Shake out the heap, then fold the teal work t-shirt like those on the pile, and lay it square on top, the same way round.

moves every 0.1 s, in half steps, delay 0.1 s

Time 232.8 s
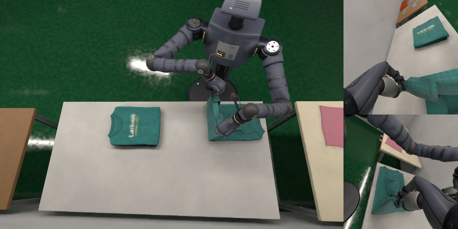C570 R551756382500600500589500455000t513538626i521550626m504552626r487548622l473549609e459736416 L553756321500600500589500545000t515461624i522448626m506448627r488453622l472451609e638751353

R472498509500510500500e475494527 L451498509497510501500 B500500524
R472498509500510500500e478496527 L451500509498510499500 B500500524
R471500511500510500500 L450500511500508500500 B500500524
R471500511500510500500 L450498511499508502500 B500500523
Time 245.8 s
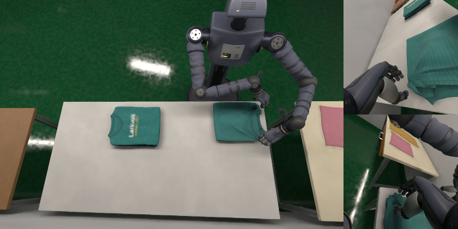C570 R628799383500600500588500452037t515521624i521572625m504573625r487573622l473575609e528764382 L628799322500600500591500542036t515479624i521428626m504428625r488427622l473425609e690767397

R482456499e485446478 L484456500
R478458502e482442479 L479456500
R480464503e482450483 L479464500
R484476500e485464489 L483476502
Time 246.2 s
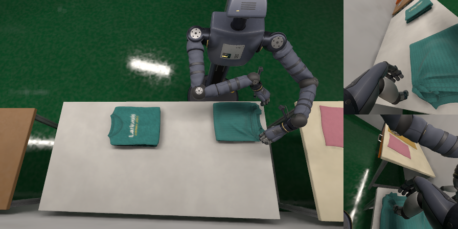C570 R624790384500600500588500452037t515521624i521572625m504573625r487573622l473575609e524753378 L624790322500600500591500542036t515479624i521428626m504428625r488427622l473425609e689765393

R491488500 L490488501
hold
L500500500
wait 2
B500500497
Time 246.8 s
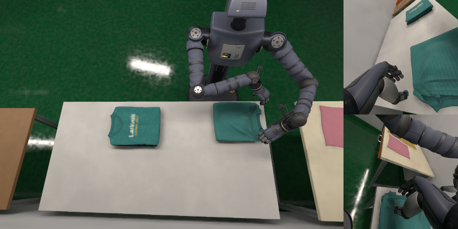C570 R624790383500600500588500452037t515521624i521572625m504573625r487573622l473575609e523751377 L623789322500600500591500542036t515479624i521428626m504428625r488427622l473425609e688764392

B500500490
B500500482
B500500474
L496500500 B500500467
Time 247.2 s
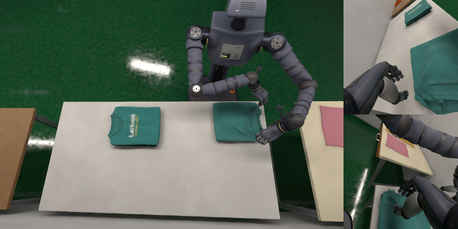C570 R618790381500600500585500447037t515521624i521572625m504573625r487573622l473575609e519751380 L614790320500600500593500537036t515479624i521428626m504428625r488427622l473425609e684764387

R497498501 B500500460
B500500454
R498500499 B500500449
B500500443
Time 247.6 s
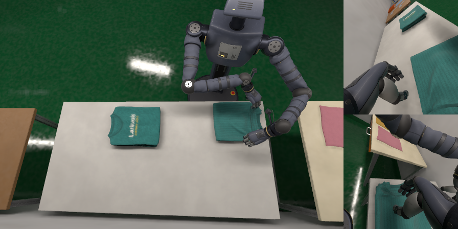C570 R607789377500600500578500437037t515521624i521572625m504573625r487573622l473575609e507751389 L596790316500600500597500525036t515479624i521428626m504428625r488427622l473425609e672764374

R497500501 B500500438
L497500501 B500500433
B500500429
B500500425
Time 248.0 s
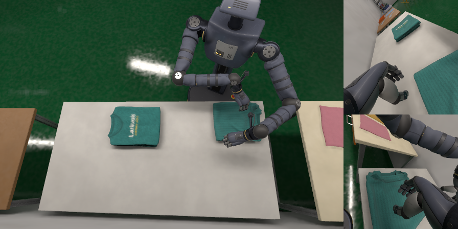C570 R585789373500600500561500421037t515521624i521572625m504573625r487573622l473575609e493751405 L560790317500600500600500502036t515479624i521428626m504428625r488427622l473425609e651764357

B500500422
B500500420
L499498502 B500500418
B500500417
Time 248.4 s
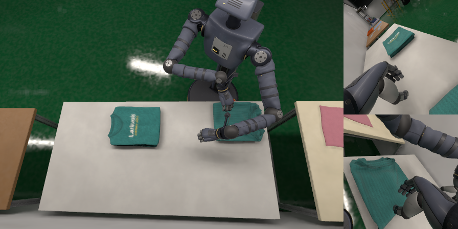C570 R565789373500600500543500410037t515521624i521572625m504573625r487573622l473575609e480751428 L528790324500600500598500481036t515479624i521428626m504428625r488427622l473425609e622764343

B500500416
B500500417
L500500500 B500500418
B500500419
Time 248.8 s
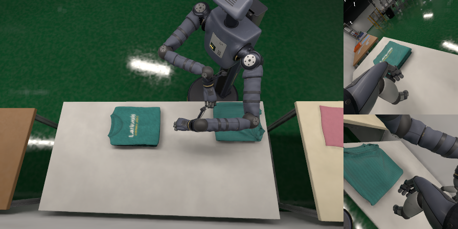C570 R541789380501600500519500402037t515521624i521572625m504573625r487573622l473575609e473751454 L494790341500600500590500457036t515479624i521428626m504428625r488427622l473425609e589764336

R500500500 B500500421
B500500424
B500500428
B500500432
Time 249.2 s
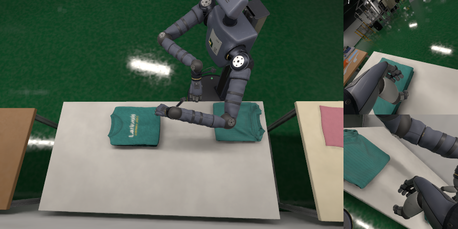C570 R522790391501600500496500400037t515521624i521572625m504573625r487573622l473575609e473751479 L466790365500600500578500437036t515479624i521428626m504428625r488427622l473425609e558764337

B500500437
B500500442
B500500447
L501498498 B500500453
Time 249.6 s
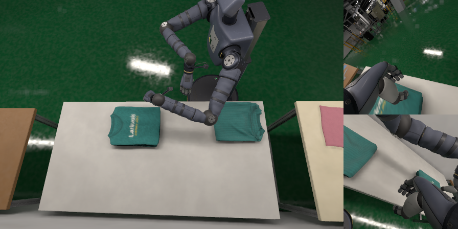C570 R509790403501600500478500403037t515521624i521572625m504573625r487573622l473575609e476751498 L450790387500600500565500424036t515479624i521428626m504428625r488427622l473425609e535764343

B500500460
B500500467
L503500499 B500500474
R501500498 B500500481
